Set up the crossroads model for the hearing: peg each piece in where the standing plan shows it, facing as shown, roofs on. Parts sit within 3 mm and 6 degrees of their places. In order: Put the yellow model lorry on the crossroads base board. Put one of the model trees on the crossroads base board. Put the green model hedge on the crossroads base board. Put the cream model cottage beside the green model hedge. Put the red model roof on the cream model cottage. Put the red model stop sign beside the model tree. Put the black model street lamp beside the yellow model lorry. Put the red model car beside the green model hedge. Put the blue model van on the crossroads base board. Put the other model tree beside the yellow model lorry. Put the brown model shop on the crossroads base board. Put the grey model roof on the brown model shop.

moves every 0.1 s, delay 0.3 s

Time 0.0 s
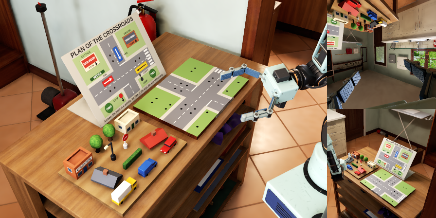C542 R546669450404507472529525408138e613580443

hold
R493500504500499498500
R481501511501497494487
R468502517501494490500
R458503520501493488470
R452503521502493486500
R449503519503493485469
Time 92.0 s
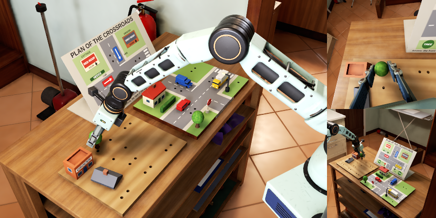C542 R439726468455588515535502594043e539614435

R521460515500506500500
R530463522500506500500
R536470526500507499500
R539477528499507499500
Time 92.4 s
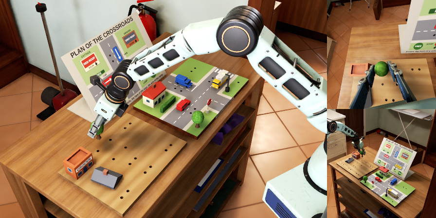C542 R443714471455588517539502592043e543607433

R541483529499507499500
R543487530500506500500
R544489531500506500500
R544492531500507499500
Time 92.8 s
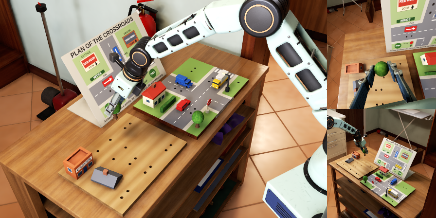C542 R458702482457588521548502588043e555596433

R543494531500507499500
R543496531500507500500
R545497531500506500500
R545499531500506499500
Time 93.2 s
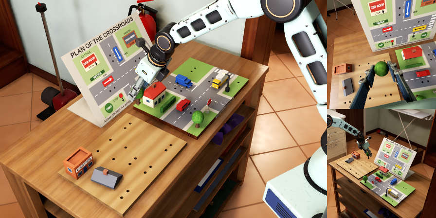C542 R479697497460588526557502582043e569587436

R543499530500507499500
R544500531500507499500
R545500531500506500500
R545500531500506500500
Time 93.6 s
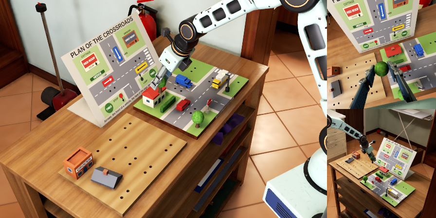C542 R496696509462588529564502577043e576585439

R545500531500507500500
R543501530500507499500
R544502531500507499500
R544503531500507500500
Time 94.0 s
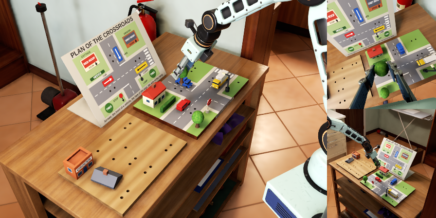C542 R516696522465588533571502570043e585584443

R545504531501507500500
R545505531501506500500
R544507531500506500500
R544510531500507500500
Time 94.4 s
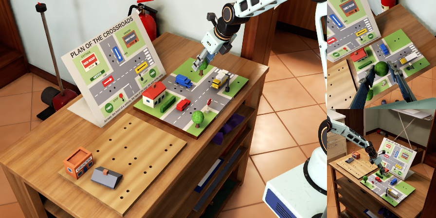C542 R535697536469588537578502562043e592584447

R543513530500507500500
R541517529501507500500
R540521528501507500500
R537528525501506499500
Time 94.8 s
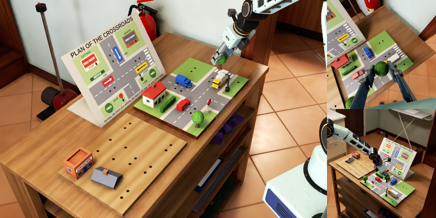C542 R555701549473588539584502555043e599587454

R532534522500506500500
R523537516500506500500
R514536509500505500500
R507528504501504499500
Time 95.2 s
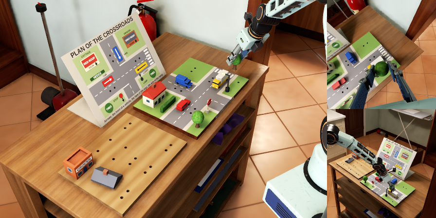C542 R571711561476588542589502546043e605594463

R502520501
R500511500
hold
hold
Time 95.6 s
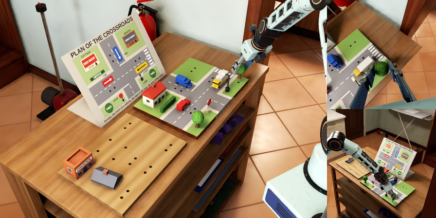C542 R577725565479588544592502540043e607603471

hold
hold
R499502500
R499504500500501499500
R499506500
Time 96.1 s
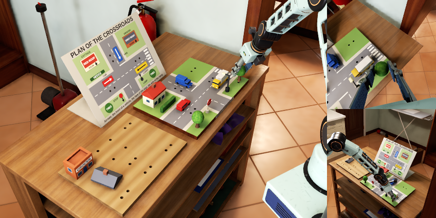C542 R577727565480588544592501540043e607604472

R499506500
R500506500
R500506500
R500505499
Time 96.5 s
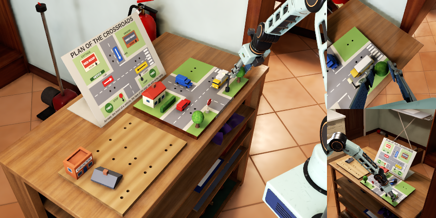C542 R576729565481588544592501539043e605605473

hold
hold
R500502499499500500519
hold
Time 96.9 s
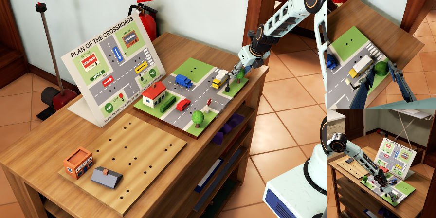C542 R576730565481588544592500539043e605606474

hold
hold
hold
hold
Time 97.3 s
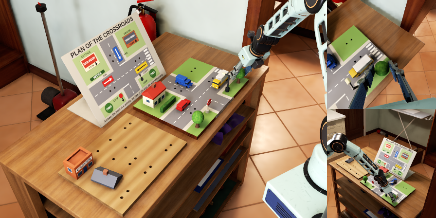C542 R576731565481588544592501539054e605606474

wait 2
R500485500
R499470499
R493462494500499500500
R484465488500497500500
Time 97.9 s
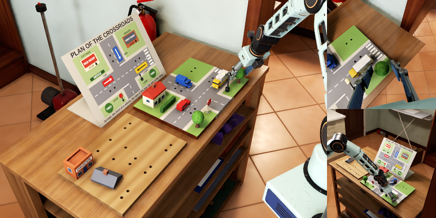C542 R577731564481588544592501539062e605606474

R472474480500496500500
R462485471500496500505
R458493468500496500500
R457497467500496500507
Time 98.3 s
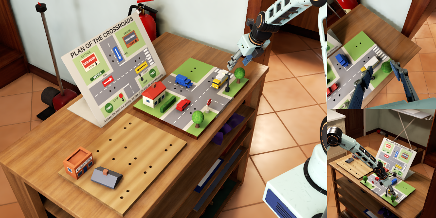C542 R572715561479588544591501542062e604598467

R458499468500496500500
R456500467500496500504
R457500467500496500500
R457500466499495500504
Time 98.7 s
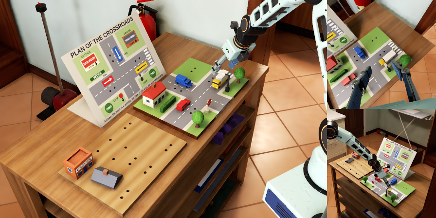C542 R553712547477588542588501548070e595591458

R457500467500495501500
R457500467500496501503
R457500467500496500500
R457500467500495500504
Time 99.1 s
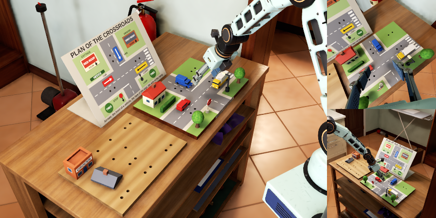C542 R535712532474588541585501553078e585589451

R457500467500495500500
R458500467500496500503
R456500466500496500500
R457500467500496500504
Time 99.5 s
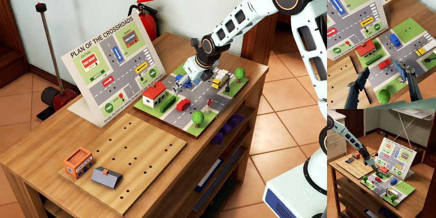C542 R514713516470587539580501560086e571588440

R458500467500496501500
R457500467500495501503
R457500467500495500500
R456500467500496500500
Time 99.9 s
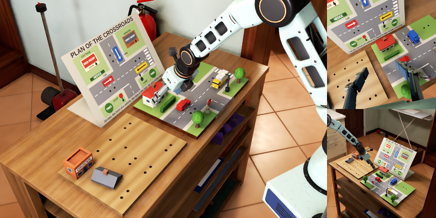C542 R497713503468587537577501564093e563589433

R457500467501496501500
R457500466501495501500
R458500467500495500500
R457500467500496500500
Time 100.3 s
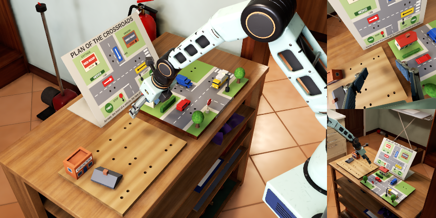C542 R478713489466587535573501569096e554592423

R457500467500496501500
R457500466500495501500
R457500467500495501500
R457501467500496501500
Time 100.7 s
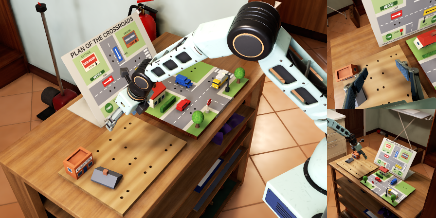C542 R458713472463587532568501574096e544599413

R458504467500496501500
R459507468500495501500
R464513472500496501500
R472518479501497501500
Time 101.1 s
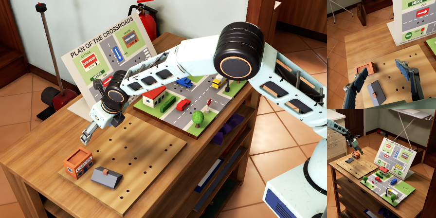C542 R441714460461587530563502577096e538605408

R484520487501497501500
R494517496500498501500
R499510500
hold
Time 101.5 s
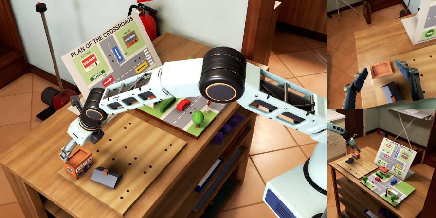C542 R428720449460587528559501580096e530616403

R500500499
R500500500
R500503500
R500515500
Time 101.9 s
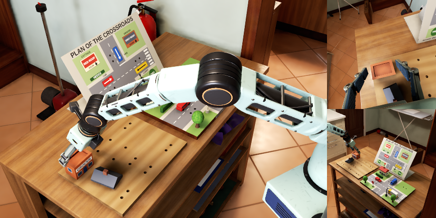C542 R427724448459587528559502581096e529619404

R500527500
R500525500
R499515500
hold
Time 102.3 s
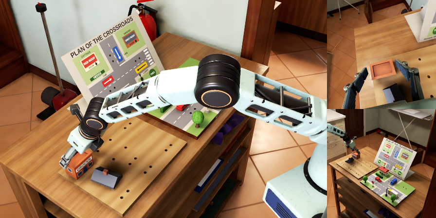C542 R427730448459587527559502581096e527623404

R500502500
R500500500500500500460
R501500500500500500460
R500500500500500500460
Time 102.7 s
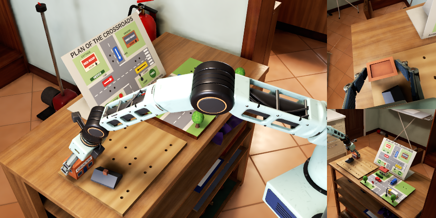C542 R427734448459587528559502581096e526625404

R500500500500500500460
R500500500500500500490
R500500500500500500490
R500500500500500500490
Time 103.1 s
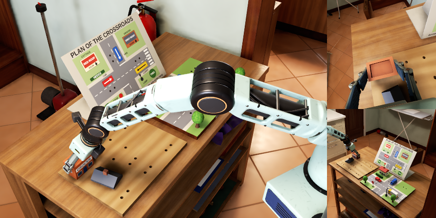C542 R427734448459587528559502581079e526625404

R500497500
R500494500
R500489500
R500486500
R500489500
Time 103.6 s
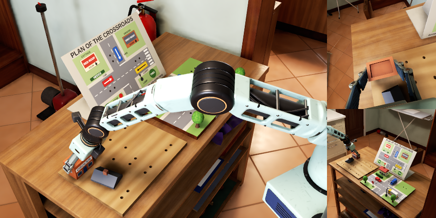C542 R427734448459587527559502581079e526625404

hold
hold
hold
R501486502
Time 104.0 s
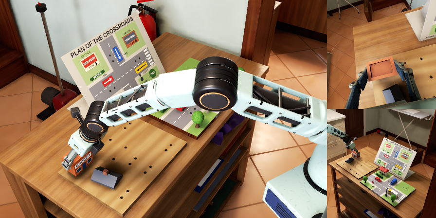C542 R427729448459587527559502581079e527622404

R504473505
R511463515
R519464525
R524469533
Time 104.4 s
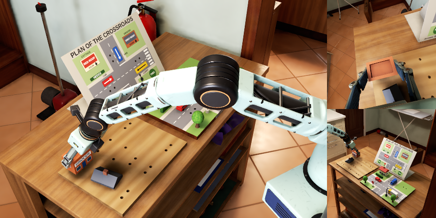C542 R427725449458587528559502581079e528621404

R528476539
R530483541
R532487543
R532491543e518486524
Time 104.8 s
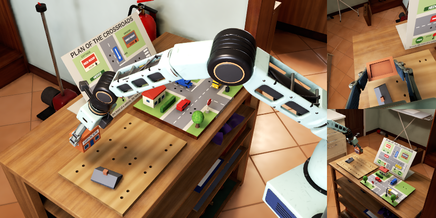C542 R436711460458586528558502581079e535609409

R532493544e517489524
R532496543
R532497543
R532499544
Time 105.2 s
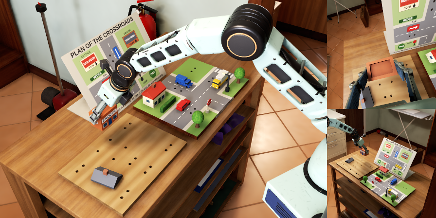C542 R449706479458586528558502581079e544601420

R532499544
R533500543
R532500543
R532499544
